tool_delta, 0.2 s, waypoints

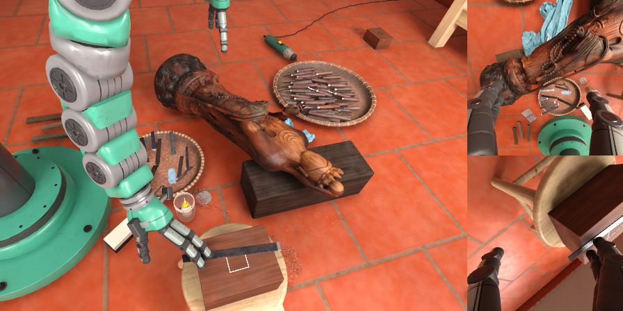R -102 584 187, 36 82 -44, 88 -46 -14, 126, tips 0 -75 145, 12 81 144, -12 74 147. L -26 422 814, 0 100 0, 24 0 -97, 126, tips 0 75 145, 12 -74 147, -12 -74 147. Camera 879, 4 78 62, 100 -5 0

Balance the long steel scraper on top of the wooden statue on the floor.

R496493497503500499494t500500500i500473509m500500500 L500500500
